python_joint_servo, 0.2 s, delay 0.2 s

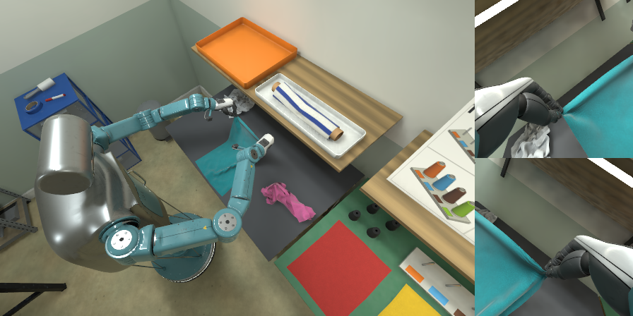R joints 83 30 -84 74 41 -40 60, 707 -131 171, 28 20 -94, 95 9 30, 0, tips 15 45 125, 23 50 126, 6 48 126. L joints 65 22 -49 73 32 -52 36, 708 131 171, 27 -21 -94, -95 10 -29, 0, tips 14 -45 123, 22 -50 126, 4 -42 122. Torso joints 296. Base. Camera 339 -578 1073, 21 47 -86, 79 -60 -13
right.servo_j([1.457, 0.520, -1.467, 1.288, 0.713, -0.703, 1.039])
right.gripper.move(0.000)
right.move_thumb(0.015, 0.045, 0.125)
right.move_index(0.023, 0.050, 0.126)
right.move_middle(0.006, 0.048, 0.126)
left.servo_j([1.127, 0.388, -0.851, 1.276, 0.558, -0.902, 0.628])
left.gripper.move(0.000)
left.move_thumb(0.014, -0.045, 0.123)
left.move_index(0.022, -0.050, 0.126)
left.move_middle(0.004, -0.042, 0.122)
torso.move(0.296)
base.move(0.000, 0.000, 0.000)

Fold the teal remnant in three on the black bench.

right.servo_j([1.438, 0.487, -1.464, 1.220, 0.694, -0.665, 1.036])
right.move_thumb(0.018, 0.073, 0.112)
right.move_index(0.018, 0.029, 0.116)
right.move_middle(0.005, 0.039, 0.120)
left.servo_j([1.131, 0.360, -0.855, 1.209, 0.539, -0.856, 0.618])
left.move_thumb(0.018, -0.067, 0.112)
left.move_index(0.019, -0.031, 0.117)
left.move_middle(0.005, -0.038, 0.120)
